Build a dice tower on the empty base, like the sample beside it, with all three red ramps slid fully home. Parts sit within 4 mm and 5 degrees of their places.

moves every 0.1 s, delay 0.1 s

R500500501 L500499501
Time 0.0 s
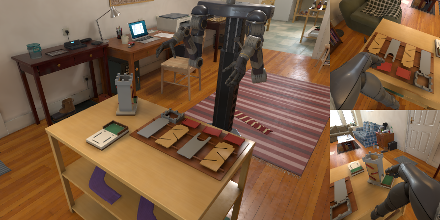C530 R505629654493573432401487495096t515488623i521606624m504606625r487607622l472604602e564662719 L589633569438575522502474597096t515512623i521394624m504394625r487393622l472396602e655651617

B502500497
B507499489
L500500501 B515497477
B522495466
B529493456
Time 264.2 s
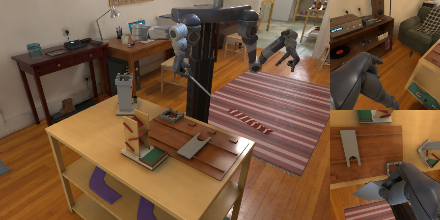C530 R529622546569572512428569497000t516538624i517551625m507545563r490543556l478542551e467578602 L689634609449582474455500589072t515513623i515395624m506456574r490460566l479461560e668653676

R445499493500513502500
R445499494500512502500e497500523
R446500495500512503500e498498520
R446499494500512503500e499498514
R446499494500512502500e500496509
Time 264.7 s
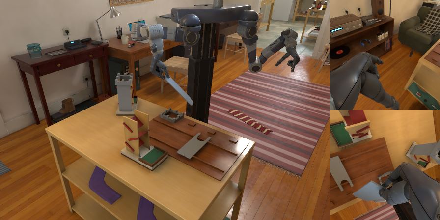C530 R498622541567574496427567514000t516538624i517551625m507545563r490543556l478542551e465579614 L689634609449582474455500589072t515513623i515395624m506456574r490460566l479461560e668653676

R446500494500513502500
R447500494500513503500
R447501495500512503500
R447505494500512502500e500500494
R447509494500512502500t505526488i505475487e501498493
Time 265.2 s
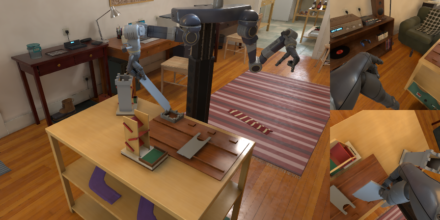C530 R468623537562577482430564532000t516538624i517551625m507545563r489543556l478542551e465578615 L689634609449582474455500589072t515513623i515395624m506456574r490460566l479461560e668653676

R449514494500512503500
R451517494500512503500
R453522494500511502500
R454527494500511502500
R455530494500511503500e503511474
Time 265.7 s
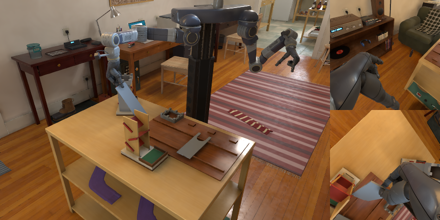C530 R441634533554579470436561547000t516538624i517551625m507545563r489543556l478542551e466583606 L689634609449582474455500589072t515513623i515395624m506456574r490460566l479461560e668653676

R458530493500510503500e506513470
R468530491499509503500
R481531489499507502500
R497525487
R510518488500501501500
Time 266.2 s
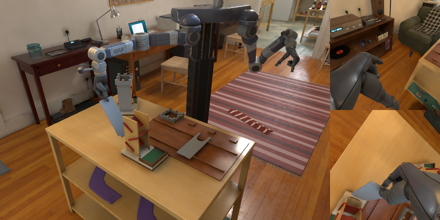C530 R426651527547580463442560555000t516538624i517551625m507545563r489543556l478542551e470590591 L689634609449582474455500589072t515513623i515395624m506456574r490460566l479461560e668653676

R510509493
hold
R501499501
hold
hold
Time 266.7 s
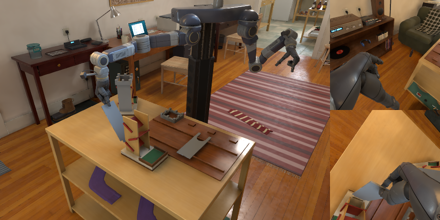C530 R428654525546581463441559555000t516538624i517551625m507545563r489543556l478542551e470592591 L689634609449582474455500589072t515513623i515395624m506456574r490460566l479461560e668653676

hold
hold
R501498502
hold
hold
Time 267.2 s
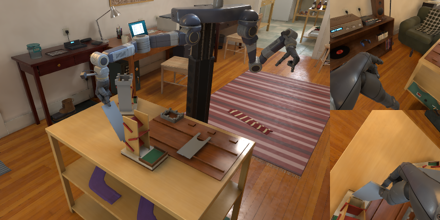C530 R429653525546581463441559555000t516538624i517551625m507545563r489543556l478542551e470592591 L689634609449582474455500589072t515513623i515395624m506456574r490460566l479461560e668653676

hold
R508500495501500501500
R515502490502499503500
R515505490502499503500
R511505494501500502500
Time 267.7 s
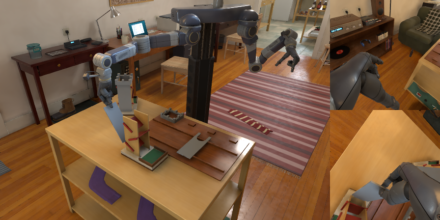C530 R433655522544583465439556556000t516538624i517551625m507545563r489543556l478542551e470592590 L689634609449582474455500589072t515513623i515395624m506456574r490460566l479461560e668653676

R506506497
R502507500
R501504501500499500500
hold
hold
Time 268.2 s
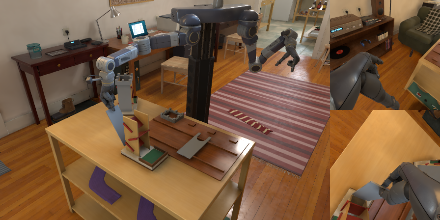C530 R434658521543583466438555556000t516538624i517551625m507545563r489543556l478542551e471594590 L689634609449582474455500589072t515513623i515395624m506456574r490460566l479461560e668653676

R501500501
R502501501500501501500
R502502500
hold
R501500501500499501500
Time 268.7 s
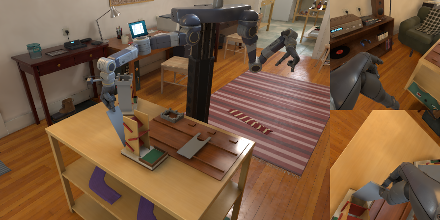C530 R435659520542584466438554557000t516538624i517551625m507545563r489543556l478542551e471594590 L689634609449582474455500589072t515513623i515395624m506456574r490460566l479461560e668653676

R501499501501499502500
R501499501502500502500
R502498501503500503500
R503497500504500506500
R504496499506500508500e502492493
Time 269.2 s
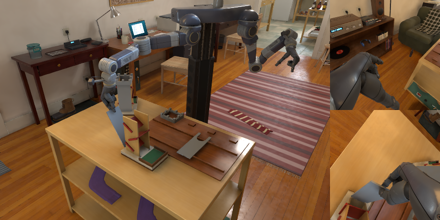C530 R435659520537588470435548559000t516539623i517551625m507545563r489543556l478542551e471593589 L689634609449582474455500589072t515513623i515395624m506456574r490460566l479461560e668653676

R506494497507500509500
R510492494507500510500
R513491491507500510500
R515490490507500510500
R516490489507500510500
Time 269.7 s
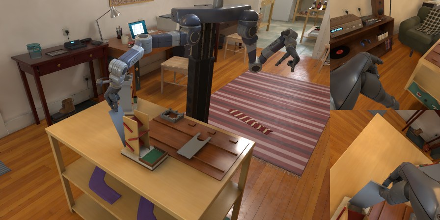C530 R440656516520596482428527564000t516539623i517551625m507545563r489543556l478542551e474589582 L689634609449582474455500589072t515513623i515395624m506456574r490460566l479461560e668653676

R518491488508500510500
R519492487508500510500
R521493486507500509500
R521495486505500507500
R520497487504500505500
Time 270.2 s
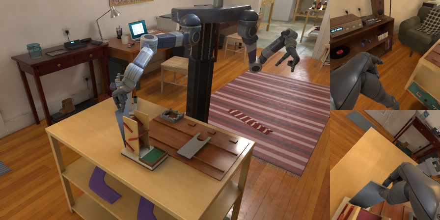C530 R451652508503600496425505566000t516539623i517551625m507545563r489543556l478542551e483588570 L689634609449582474455500589072t515513623i515395624m506456574r490460566l479461560e668653676

R513499493
R505499498
Re501497500
hold
hold
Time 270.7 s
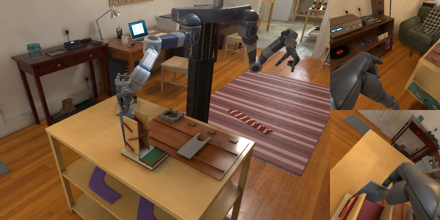C530 R453652507501600497425503566000t516539623i517551625m507545563r489543556l478542551e486588567 L689634609449582474455500589072t515513623i515395624m506456574r490460566l479461560e668653676

R505501497501500501500
R510503494502500503500
R511504493502500503500
R508503495501501503500
R507501497501500503500
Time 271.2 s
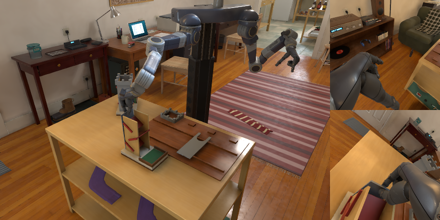C530 R457654504497600500425498566000t516539623i517551625m507545563r489543556l478542551e491589562 L689634609449582474455500589072t515513623i515395624m506456574r490460566l479461560e668653676

R506501498502500502500t504519492i504480491
R503500499t501507498i501493498
Rt500499500i500501500
Rt500498500i500502500
Rt501497500i500503500
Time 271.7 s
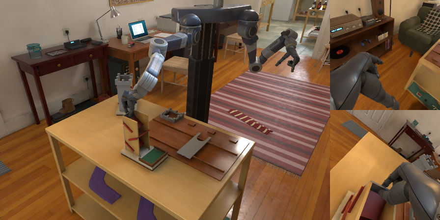C530 R458654503495600502425495566000t515537624i516553626m507545563r489543556l478542551e493590560 L689634609449582474455500589072t515513623i515395624m506456574r490460566l479461560e668653676

Rt501496500i500504500
Rt500493500i499509499m500499505r500498504l501498502
R501499501t499496501i499508500m500499504r500499503l500499503
Rm500499507r500498507l501498506
Rr500499504
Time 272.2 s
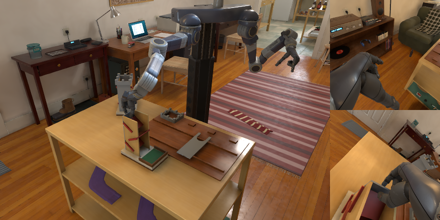C530 R458654503495600502425495566007t515530625i516563625m507543568r490541560l478540555e493590560 L689634609449582474455500589072t515513623i515395624m506456574r490460566l479461560e668653676

R500497501m500501504l500500503
R500484501m500500502r500500502l500500502
R500470502m500500502
R500467502m500500502r500500502
R500472502r500500502l501500501
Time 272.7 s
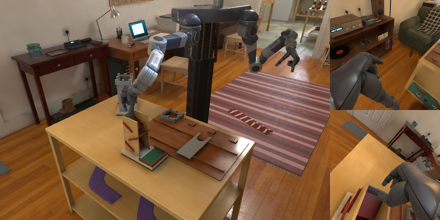C530 R458644503495600502425495566007t515531625i516563626m507543573r490541564l478539559e492585561 L689634609449582474455500589072t515513623i515395624m506456574r490460566l479461560e668653676

R500484502
R500494501m499500501
hold
hold
hold
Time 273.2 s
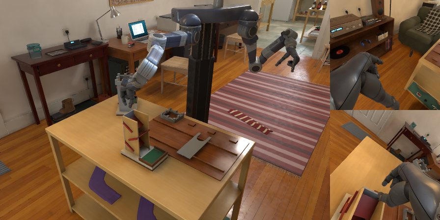C530 R458640503495600502425495566007t515531625i516563626m506544574r490541566l479539559e492583561 L689634609449582474455500589072t515513623i515395624m506456574r490460566l479461560e668653676

hold
hold
R500500502e501497500
hold
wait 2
R500493498501494502500t500493500i499507500
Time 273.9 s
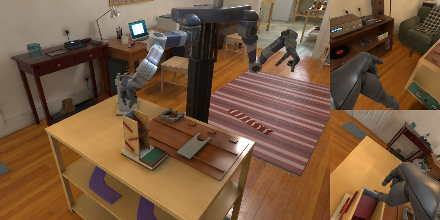C530 R458641503495600502425495566007t515531625i516563626m506544574r490541566l479539559e492583561 L689634609449582474455500589072t515513623i515395624m506456574r490460566l479461560e668653676

R499486495502489504500t500484500i499516500
R499482493503485505500t500477500i499523500
R499480492504483505500t500474500i500525500
R500480491504483505500t500479500i500520500
R499480491504482505500t500485499i500514499
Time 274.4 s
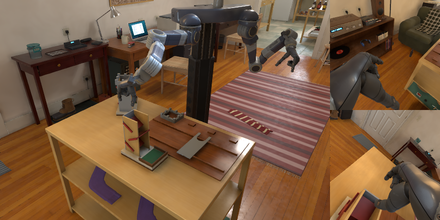C530 R457633499487599505412486546049t515503625i515592626m506544574r490541566l479539559e491577562 L689634609449582474455500589072t515513623i515395624m506456574r490460566l479461560e668653676

R500483491504482505500
R501484491504483505500e500486503
R503486491504483505500e499489504
R505488492504482504500e495494505
R506491492505482504500e494499506
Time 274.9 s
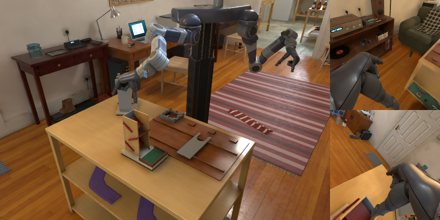C530 R457624493476597507404475513065t515492624i515601625m506544574r490541566l479539559e489572565 L689634609449582474455500589072t515513623i515395624m506456574r490460566l479461560e668653676

R506492492505482504500e494501505
R507495492505483504500e494505505
R508496492505483504500
R510498492505483504500
R511499493505482504500
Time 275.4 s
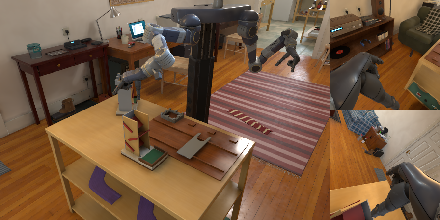C530 R461621488466594507408468478065t515492624i515601625m506544574r490541566l479539559e486572568 L689634609449582474455500589072t515513623i515395624m506456574r490460566l479461560e668653676

R513501494505482504500
R514503494505483504500
R514504495505483504500e497497504
R515505496505483504500e497495505
R517506496505482504500e498496503
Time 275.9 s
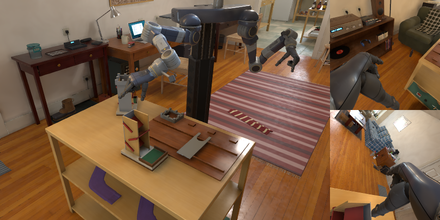C530 R468623484456590503425465443065t515492624i515601625m506544574r490541566l479539559e484570571 L689634609449582474455500589072t515513623i515395624m506456574r490460566l479461560e668653676

R519508496506482504500
R519509498506483503500
R519510499505483503500
R520512499505482503500
R522513500506482503500e498499503
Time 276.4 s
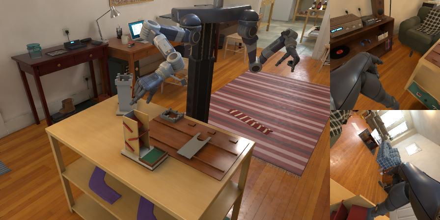C530 R478628482450587497448468421065t515492624i515601625m506544574r490541566l479539559e482570573 L689634609449582474455500589072t515513623i515395624m506456574r490460566l479461560e668653676

R523514502505483504500e499498502
R524514503505483504500
R524515504505482503500
R525517505505482503500
R526518507505482503500
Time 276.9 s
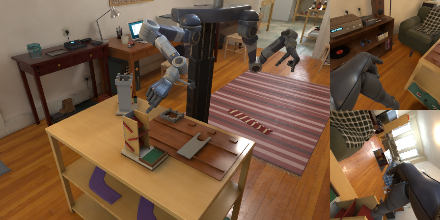C530 R490636482447584489480474405065t515492624i515601625m506544574r490541566l479539559e481571575 L689634609449582474455500589072t515513623i515395624m506456574r490460566l479461560e668653676

R527519507505482503500e499501501
R527520509504482503500e500503499
R528521510504483503500e499506499
R528523512504482502500e499508499
R528524513504482502500e499509499
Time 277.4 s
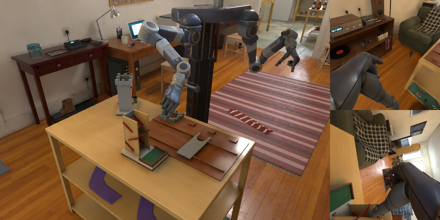C530 R506648486447582478514483403065t515492624i515601625m506544574r490541566l479539559e480573575 L689634609449582474455500589072t515513623i515395624m506456574r490460566l479461560e668653676

R528525514504482502500e499510499
R529526515503482502500e499512498
R530527517503482502500
R530528519503481502500
R530530520503481502500
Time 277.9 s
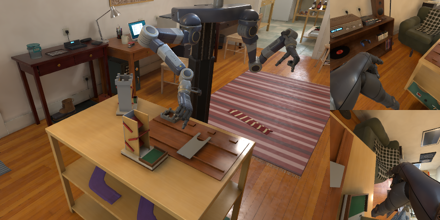C530 R522662494453581466548490413065t515492624i515601625m506544574r490541566l479539559e480581574 L689634609449582474455500589072t515513623i515395624m506456574r490460566l479461560e667653676

R530530520503482502500
R531531521503482502500e503521496
R530531520502482501500e503519496
R524533516502485501500e503525498
R516536510502489501500e504529499
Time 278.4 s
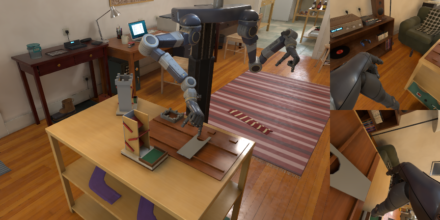C530 R540682505465582455576497435065t515492624i515601625m506544574r490541566l479539559e481593572 L689634609449582474455500589072t515513623i515395624m506456574r490460566l479461560e668653676

R507534504501493500500e504528501
R500527499
R497515499
hold
hold
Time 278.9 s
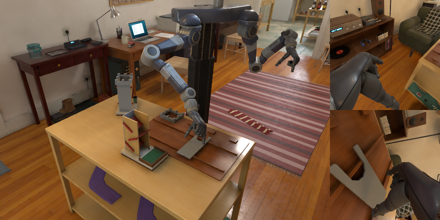C530 R541694505467582454580498440065t515492624i515601625m506544574r490541566l479539559e482603573 L689634609449582474455500589072t515513623i515395624m506456574r490460566l479461560e668653676

hold
R500499500
hold
R499505499
R498515497
R498521496
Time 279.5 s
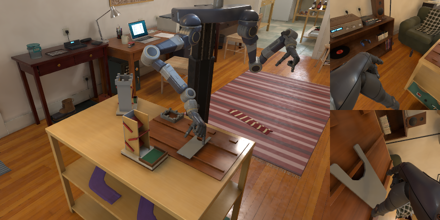C530 R541695504467582454580498440065t515492624i515601625m506544574r490541566l479539559e483606574 L689634609449582474455500589072t515513623i515395624m506456574r490460566l479461560e668653676

R498521495
R498516496
R499507499
hold
R499499501499501501500
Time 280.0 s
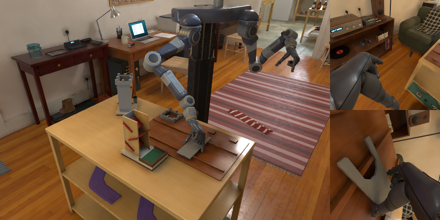C530 R540704502467582454580498440065t515492624i515601625m506544574r490541566l479539559e484612575 L689634609449582474455500589072t515513623i515395624m506456574r490460566l479461560e668653676

Rt500505500i500496500
R500499501500500500500
Rt500504500i500496500
Rt500504500i500495500
Rt500504500i500495500
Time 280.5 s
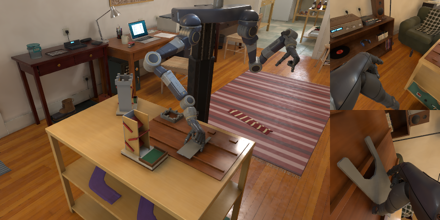C530 R540703502467582453580498439054t515499624i515594625m506544574r490541566l479539559e485612575 L689634609449582474455500589072t515513623i515395624m506456574r490460566l479461560e668653676

Rt500504500i500495500
Rt500505501i500495501
Rt500517501i501484501m501500497r500500498l500500498
Rt501528500i502473500r500500497
Rt501530499i502470499m500500497r500500497l501500497
Rt501530498i502470498m500500497r500500497
Rm500500497r500500497l501501497
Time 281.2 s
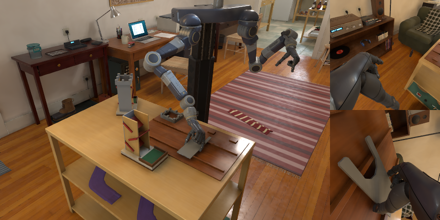C530 R540703502467582453580498439051t515501625i515591626m506544571r490541563l479539557e485612575 L689634609449582474455500589072t515513623i515395624m506456574r490460566l479461560e668653676

Rm500500497
Rm500500497r500501497l500500498
Rm500500497l500500498
hold
Rt502530498m500500497r500501498l500501498
R500499500
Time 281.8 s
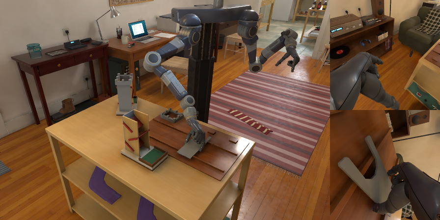C530 R540703502467582453580498439050t515502625i515591626m506544565r490542558l479540553e485612575 L689634609449582474455500589072t515513623i515395624m506456574r490460566l479461560e668653676

R500499499
Rm500501499r500501498l500501499
hold
hold
R499487501 Lt500487502i500508502
R500473501e496474492 Lt500483502i500512502
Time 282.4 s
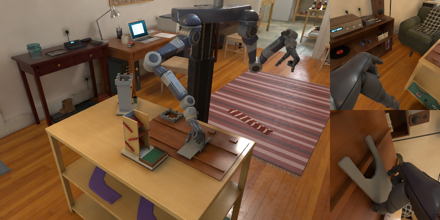C530 R540703502467582454580498439051t515502625i515591626m506545563r490543556l478542551e484611574 L689634609449582474455500589071t515512623i515395624m506456574r490460566l479461560e668653676

R502463502499499500500e495464491 Lt500486501i500512501
R507460504498498500500e495466494 Lt500490500i500510500
R523467510494494500500 Lt500490499i500510499
R540478516489490501500 Lt500489500i500510500
R548486519487487501500 Lt500489500i500511500
